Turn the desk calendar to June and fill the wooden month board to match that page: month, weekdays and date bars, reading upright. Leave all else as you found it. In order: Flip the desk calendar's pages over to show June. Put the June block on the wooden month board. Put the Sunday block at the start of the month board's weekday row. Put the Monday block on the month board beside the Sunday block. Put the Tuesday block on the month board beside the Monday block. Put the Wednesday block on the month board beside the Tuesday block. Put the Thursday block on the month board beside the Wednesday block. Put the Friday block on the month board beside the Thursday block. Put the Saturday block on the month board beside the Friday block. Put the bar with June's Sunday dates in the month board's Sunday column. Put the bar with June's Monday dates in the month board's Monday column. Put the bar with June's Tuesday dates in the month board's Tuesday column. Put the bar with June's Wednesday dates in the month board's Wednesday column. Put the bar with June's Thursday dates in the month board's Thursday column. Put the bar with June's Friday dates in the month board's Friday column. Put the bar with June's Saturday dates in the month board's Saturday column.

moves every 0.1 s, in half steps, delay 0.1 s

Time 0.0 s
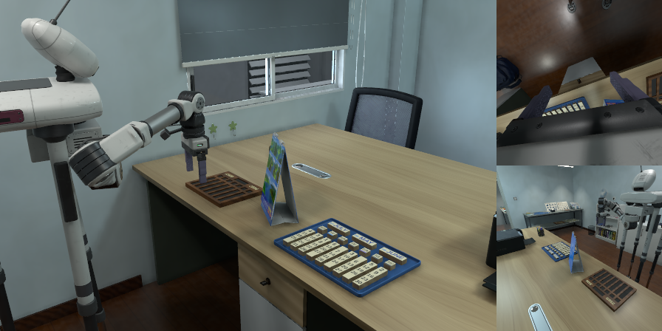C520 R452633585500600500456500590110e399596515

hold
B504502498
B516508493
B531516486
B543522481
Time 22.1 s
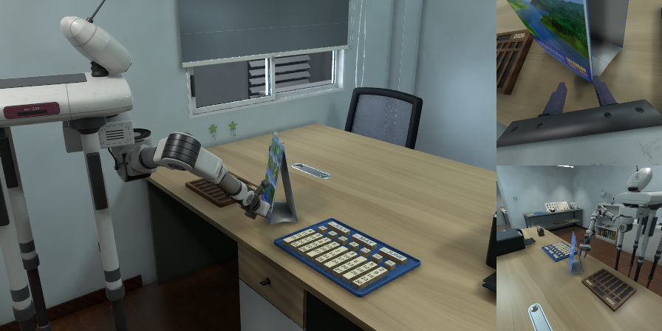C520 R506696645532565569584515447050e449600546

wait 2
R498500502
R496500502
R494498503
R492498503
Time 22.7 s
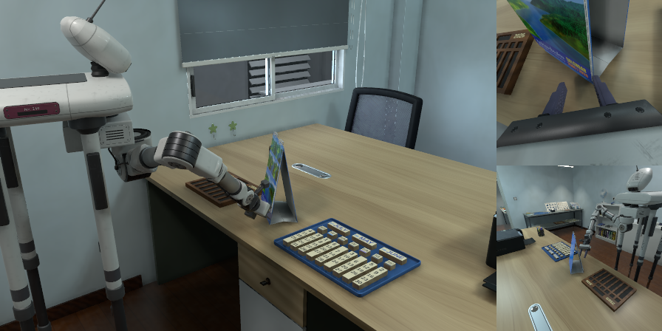C520 R505696645532565569584515447050e449598547

R490498503
R488498503
R486498504
R488498503
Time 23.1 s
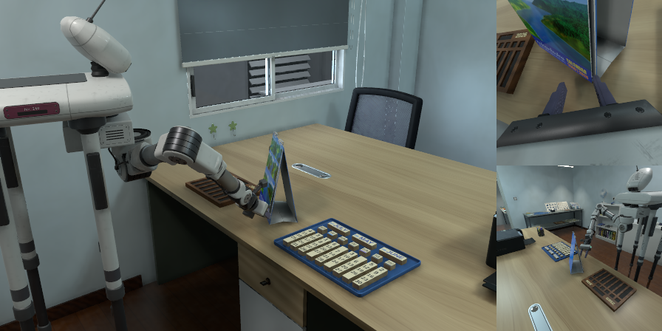C520 R503695646532565569583515447050e450594549

hold
hold
hold
hold
R506502499
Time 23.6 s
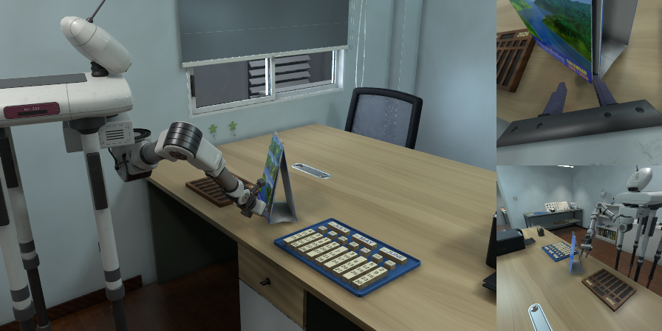C520 R502695646532565569584515447050e450594550

R510502497
R511502493
R509502491
R507502491
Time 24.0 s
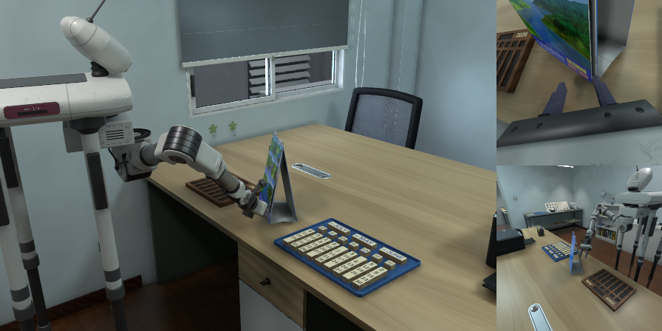C520 R504696645532565569584515447050e449598546

R505502493
R504500496
hold
hold
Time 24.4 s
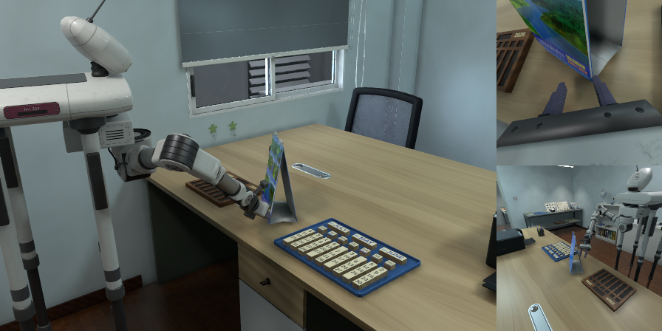C520 R505696644532565569584515447050e448600544

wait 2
R500500504
R503500506500502500500
R505500506
R503500506
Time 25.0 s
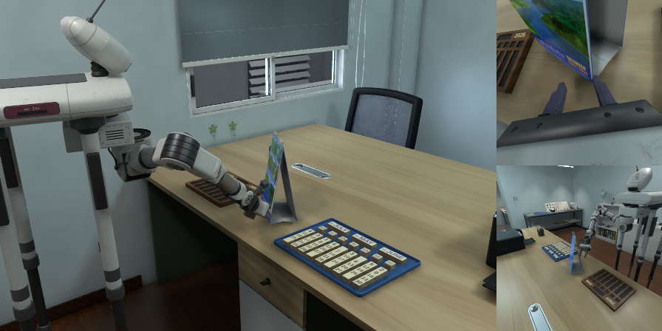C520 R505696645532565568583515447050e449598547

R502500504
R500500504
hold
R500500502
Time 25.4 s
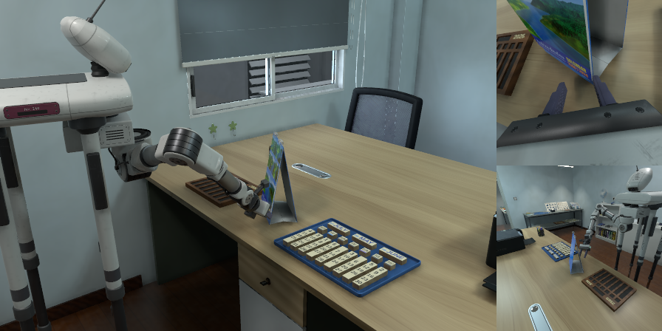C520 R505696645532566568583515446050e450597548

hold
hold
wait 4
Re499508494
hold
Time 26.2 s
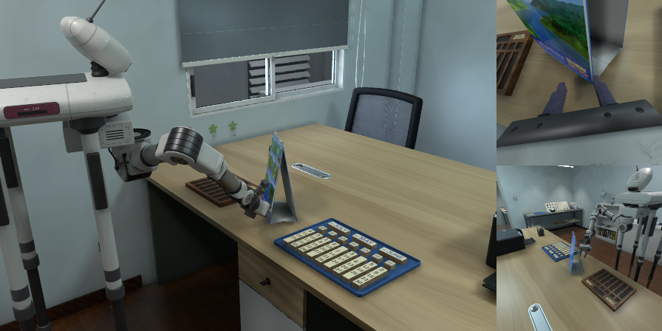C520 R505696646532566568583515446050e450597548

hold
hold
R498502502e502506498
R498500502e500504498
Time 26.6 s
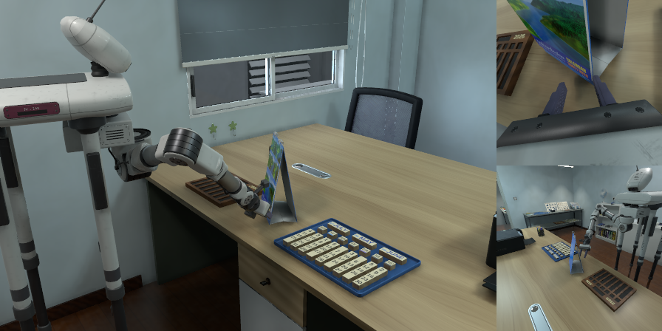C520 R505696646532565568583515447050e450597548

R496500502e500502498
R494498503e498496498
R492500503
R490498503
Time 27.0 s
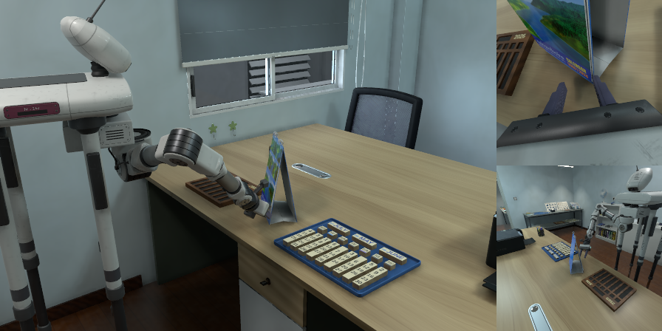C520 R504696646532565568583515446050e450597548

R486498504
R484498504
hold
R496500502
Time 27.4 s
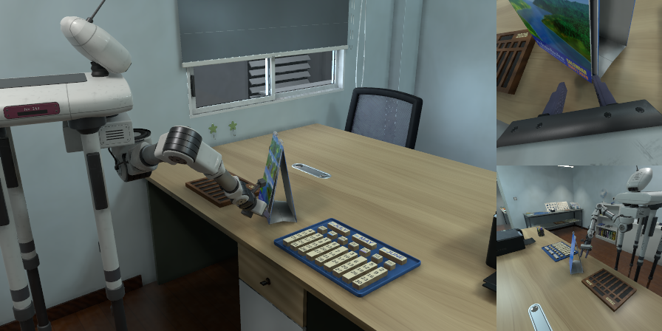C520 R502695647532565568583515446050e450596548

hold
hold
hold
R494500497505486506500
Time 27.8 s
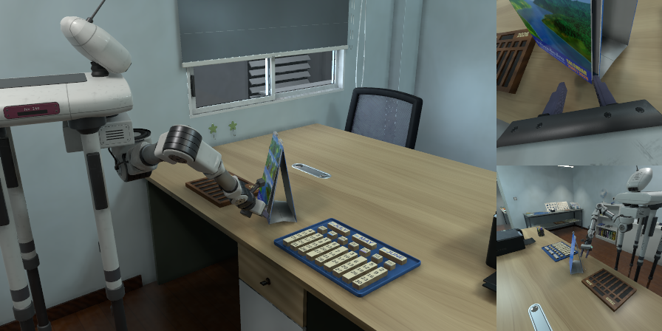C520 R502695647532565568583515446050e450595548

R489500493511474509500
R487498489515464510500
R485496492517460510500
R485494494523460508500e470628463
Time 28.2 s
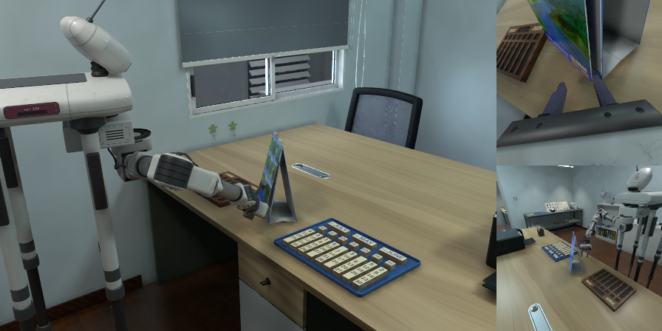C520 R499695645511560579592525468050e442618535

R483490496527462507500
R484480504533466506500
R485470512535472506500
R486454520537486510500
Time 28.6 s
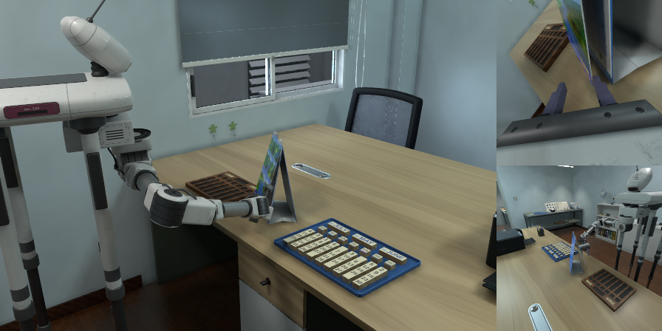C520 R496691646489542590595532497050e439641533

R486442524536498514500
R480440520532508521500
R473444513527510523500
R470456505519510522500
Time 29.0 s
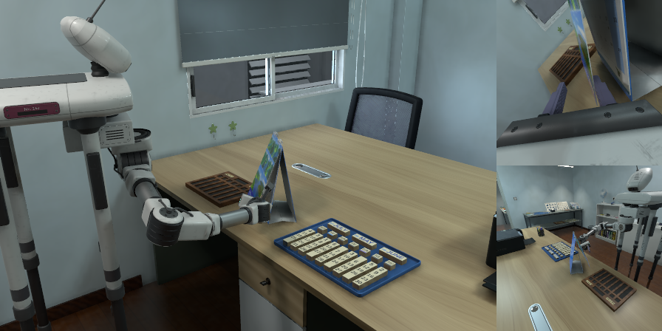C520 R492679649487519597589545503050e433651532

R474468501512508519500
R484484500507504511500
hold
hold
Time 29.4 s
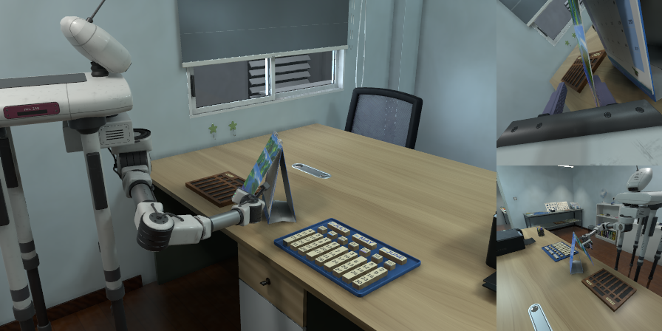C520 R489675649489512599585552503050e429652531

hold
hold
R482480498507498505527
R461458496515496510500
R443434492522496516500
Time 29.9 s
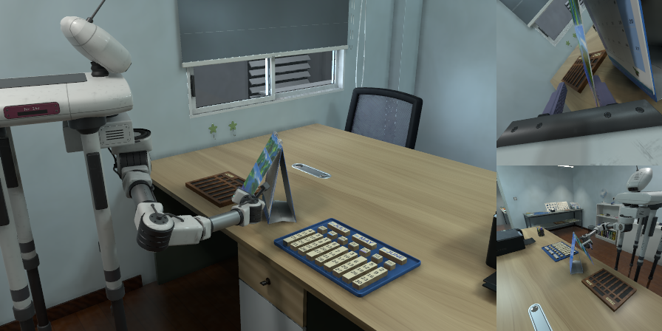C520 R486672649488509599584554505050e426653530

R439420491522496522500e448502486
R439410491519496526500e450486483
R443406492515496529500e454474483
R453402493509496531500e464458484
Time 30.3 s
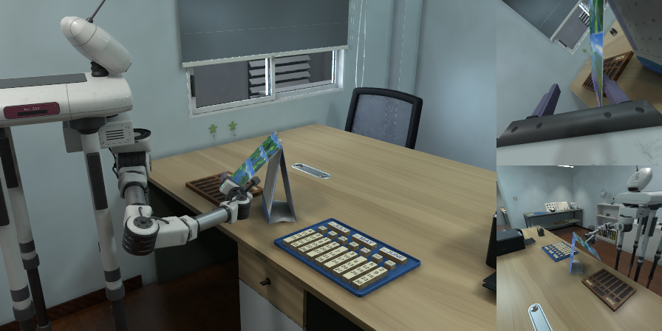C520 R474656647485494599574565515077e416651527

R463398494504496534500
R473396495502496536500
R483394494502498538500
R493392495502498536500e489436493
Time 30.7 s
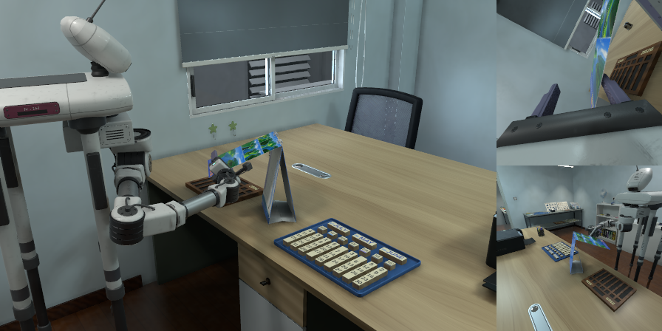C520 R467635646485488598556581518077e411639524

R502390496504498534500e498436496
R510390499505498532500
R520392500505498530500
R530394501505498528500e523442508
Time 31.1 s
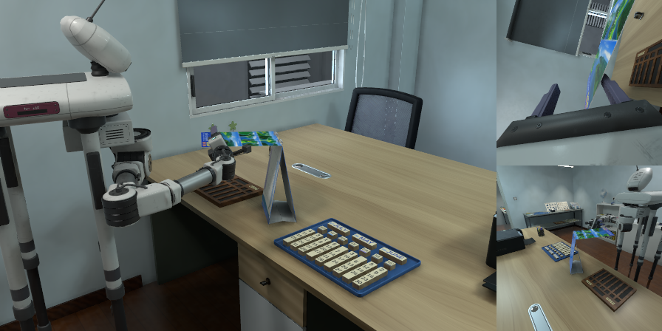C520 R468613645487484598535592519077e412626524

R540396500505498526500
R548400501505498526500
R557406502505498526500
R565412503503496526500e549444523
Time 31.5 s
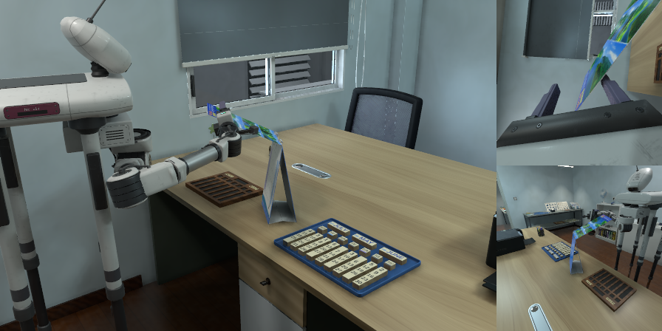C520 R476593645489481597516596521077e418614527

R573418504503496526500e553442528
R579428505503496528500e558446534
R585436507503494532500e560452538
R593448508502492536500e565456543
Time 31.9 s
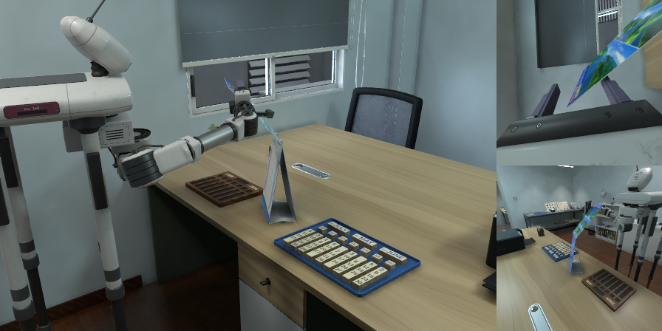C520 R491577647489478597497597522077e430602534

R598456509502492540500e573476544
R602472509501492546500e577494544
R604486511501490550500e577500546
R604506513500488552500e580514548
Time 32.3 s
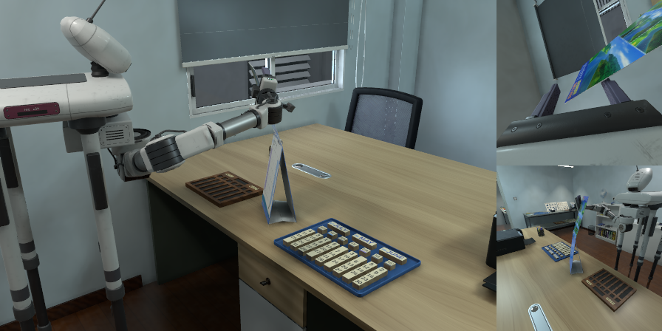C520 R511569649490475596466592520077e445599543

R598524515498486553500
R589542518496486555500
R575548522496486555500
R565554523494486555500
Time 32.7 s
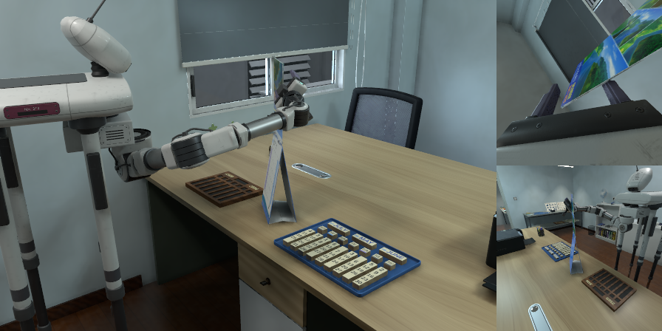C520 R530575652490474596433573513077e459601554

R564558519490484555500
R568560513488484556500
R569562509488484556500e549512559
R569564507488486556500e549516563
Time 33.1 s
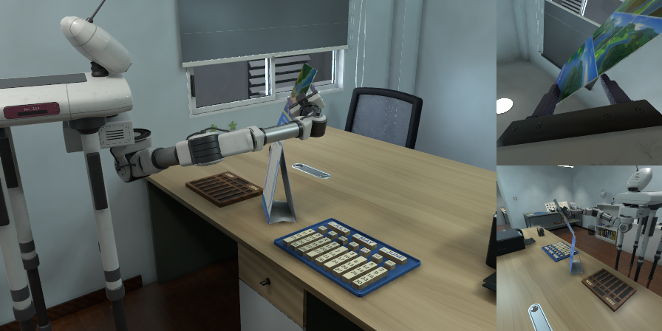C520 R544587656488477597409542499077e469604565

R567566505488486554500
R563568505486486554500
R557574504486488556500
R549578503486488556500
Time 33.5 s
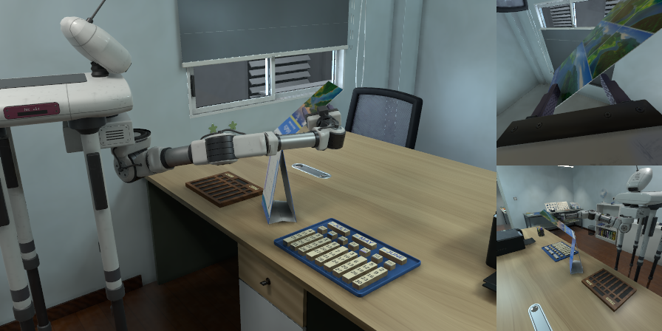C520 R557600657486482597401504487077e479611579

R542582501486488556500
R534586502486490556500
R525588503488492556500
R514590502488492556500
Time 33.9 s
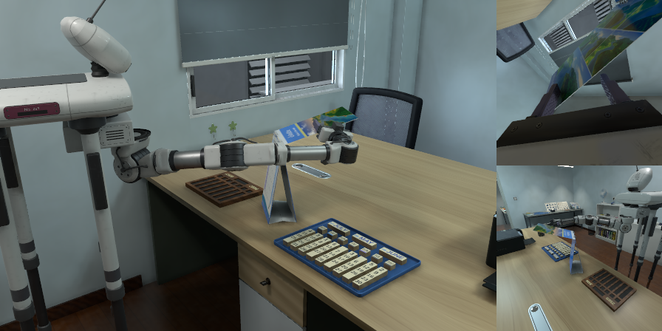C520 R565618658485486598409464481077e485622591

R506590501488492558500
R496590500488492558500
R488588497490494557500
R477586496490496555500
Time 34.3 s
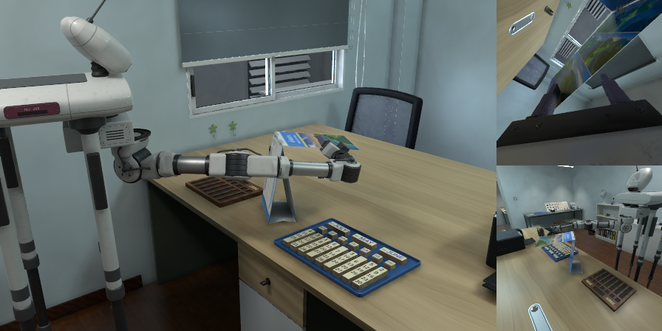C520 R566636658484489598432429481077e485631592

R468584498488496556500
R457578497488494556500
R451574495488494558500
R445568492488496558500
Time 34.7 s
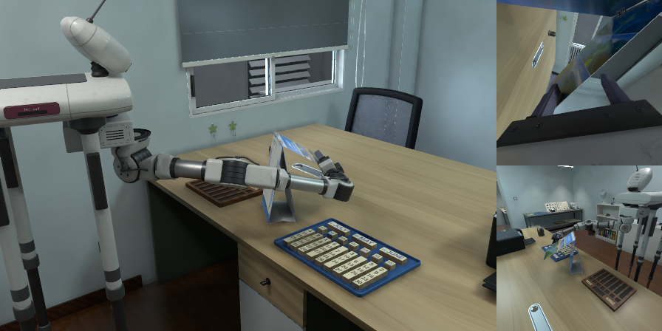C520 R559653657485491598466407486077e482632581

R440562488488496556500
R439554472490496553500
R443546454491498549500
R464534426492498535500e483466472
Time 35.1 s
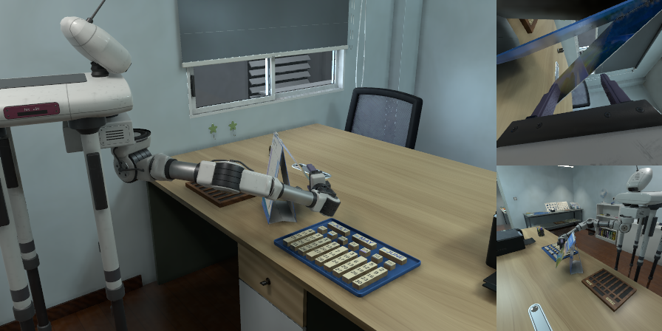C520 R546665653485494599505400494077e476629569

R484520405494498521500e492476485
R499510400497498510500e490498485
R504510409e488524479
R504504443500500502500e495520487
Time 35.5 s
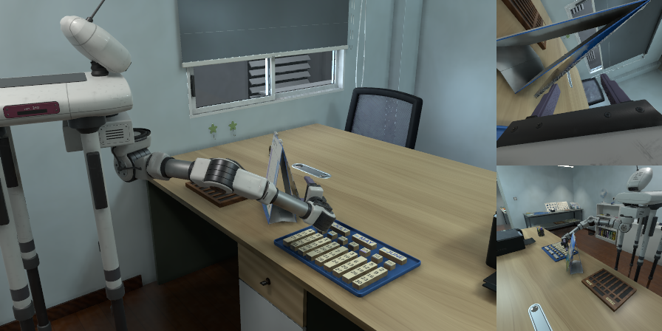C520 R543669635485495599520402498077e474628565

Re497508494
hold
hold
hold
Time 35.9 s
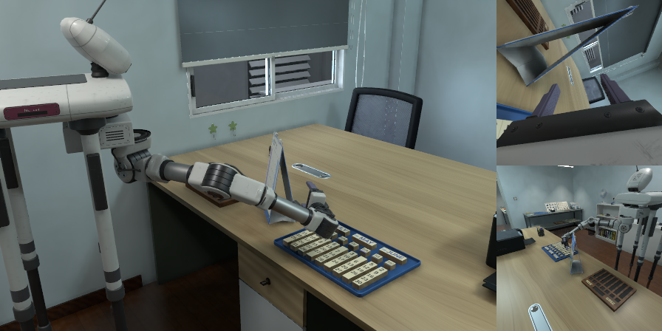C520 R544669630485495599520402498077e473629564

R500500500
R505502491496502484522
R512506477491506459500
R520506466486508431500e485504475
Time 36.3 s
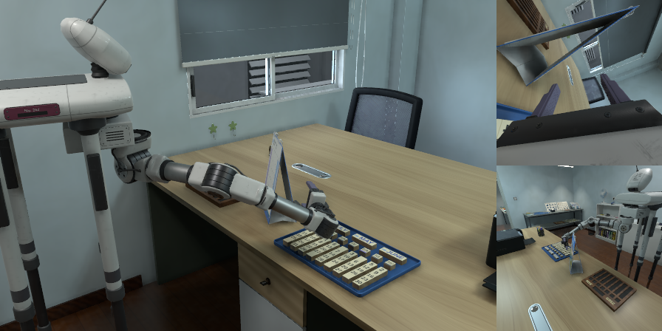C520 R545670629486497599513401499077e473628563

R528508465483508415500
R537510468480504408500
R540512476476500406500
R540510484474496406500
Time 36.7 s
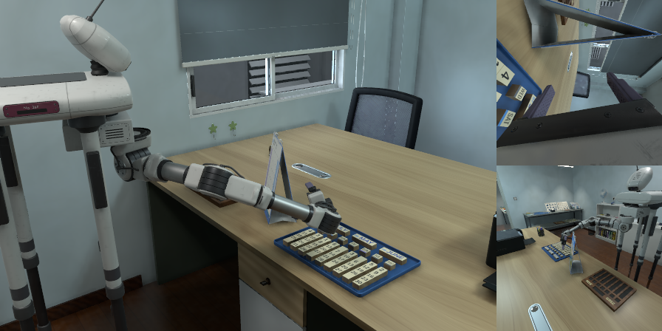C520 R551672623493514599455411510099e471628560

R541508487472492407500
R539508490470488407500
R539510492468484409500
R537510492466478411500e505480510
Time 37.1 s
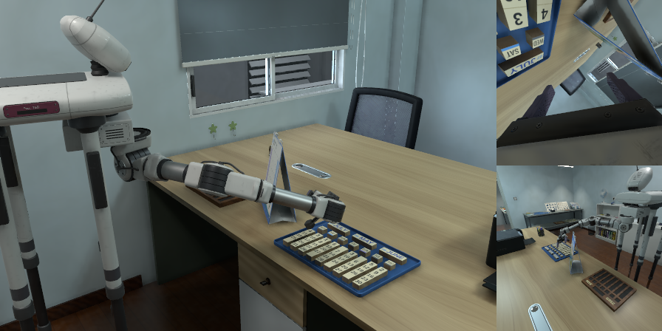C520 R559673620503533594409461517099e471626560

R537510492462474414500
R537510492461470416500
R537510492459466418500
R537512492457464420500
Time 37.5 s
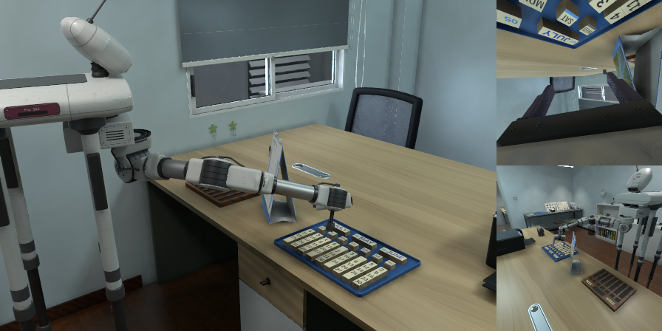C520 R567676619512551585403524500099e472623563

R537512492455460422500
R535514490452456427500
R535514488450452429500
R535516488448450433500
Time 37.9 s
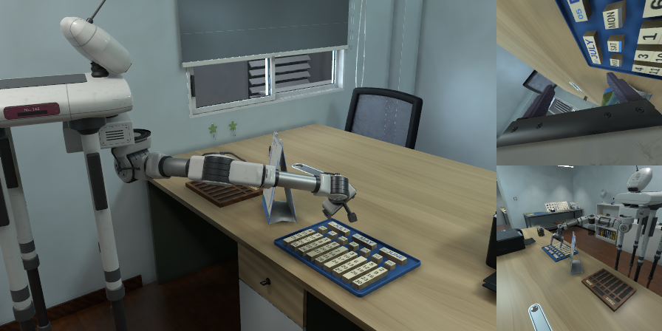C520 R574678617521566572434564460099e474620566

R535516488447446437500
R537518488445444442500
R537520486444442446500
R535524486444440450500
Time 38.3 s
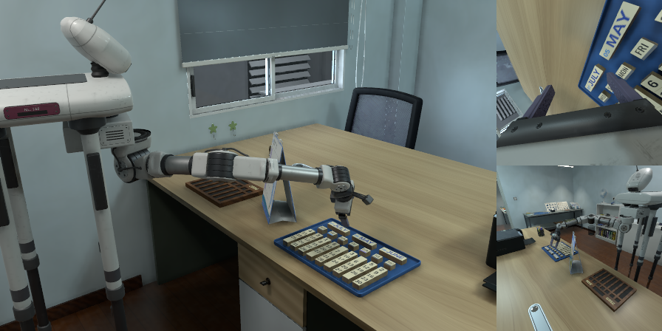C520 R581682615529578555488560421099e476619571

R533526486445440456500
R529528485448446463500e515498531
R523528487453452471500
R519526490461458476500
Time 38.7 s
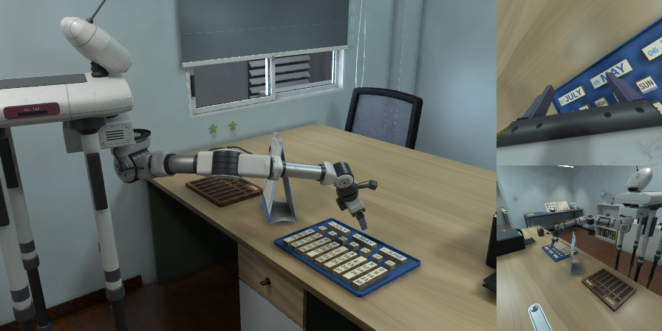C520 R588688612535586538537524410099e479620577

R513526493468466483500
R508524495477476488500
R504522498487486493500
R502516498
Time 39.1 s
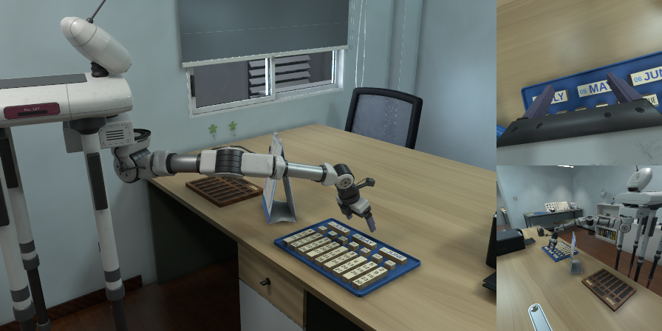C520 R590693611538588528558501418099e481621579

R502508500498500500500
R500502500
hold
hold
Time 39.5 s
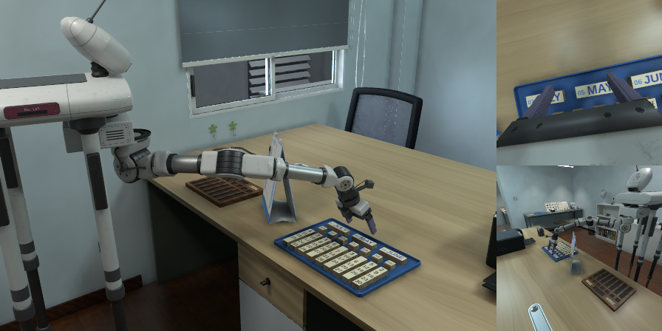C520 R590694610538588527559500419099e481622579

hold
hold
B500496500
B501489500
B503480500
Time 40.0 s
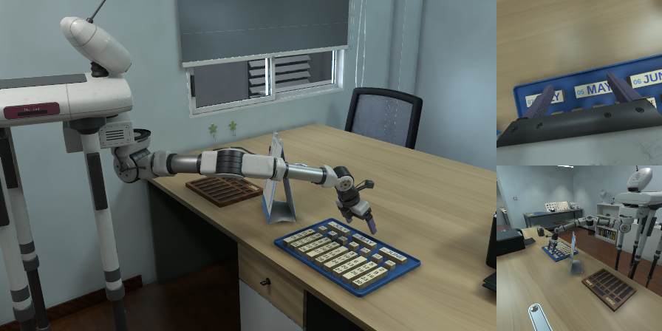C520 R591694609538588527558500419099e482622578

B504472500
B505466500
B506462501
B507460501
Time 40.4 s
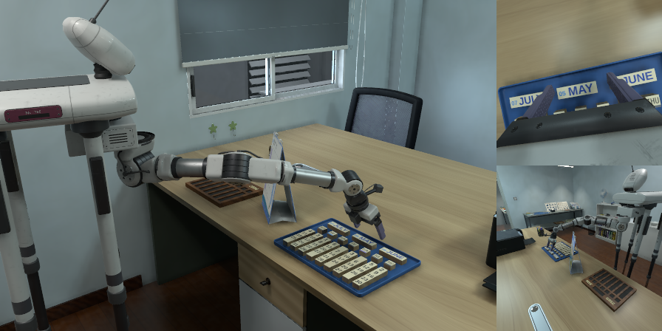C520 R597694598538588527558500419099e488622567

B507459500
B506461500
B505463500
B505468500
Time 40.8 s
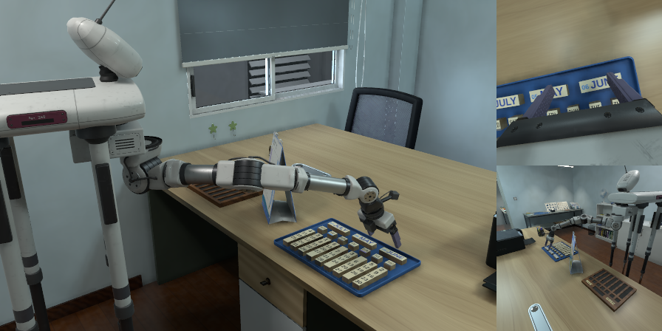C520 R606694584538588527559500419099e496622553

B504474500
B503482500
B501490500
hold
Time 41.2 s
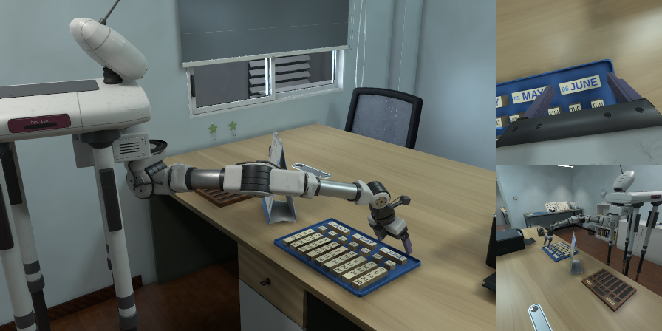C520 R610694576538588527559500419099e500622545

hold
hold
hold
hold
R496516504500498500500
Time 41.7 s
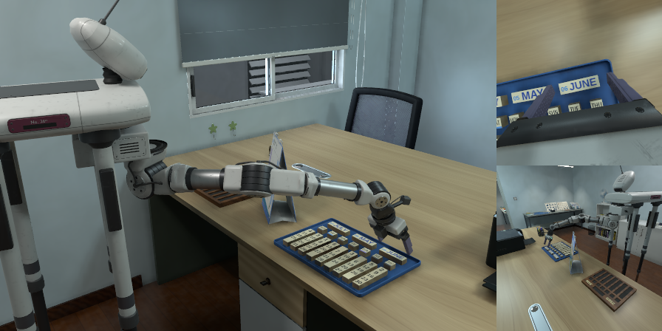C520 R610694576538588527558500419099e500622545

R495532511500496500500
R495538509
R498530504
R498522500
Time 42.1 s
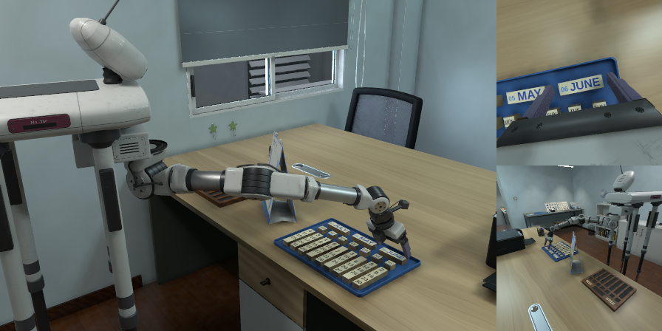C520 R609700578537588528560500420099e501625545

R500516502
R500510500
R500506500
hold
